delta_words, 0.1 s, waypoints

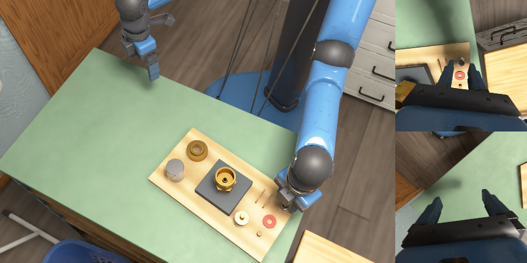R -155 836 670, 0 100 0, 59 0 -81, 94. L 220 894 289, 0 100 0, 59 0 -81, 34. Camera 957, 0 88 48, 100 0 0

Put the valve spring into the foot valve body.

R right 0 L down 22 away 1 tipaway 0
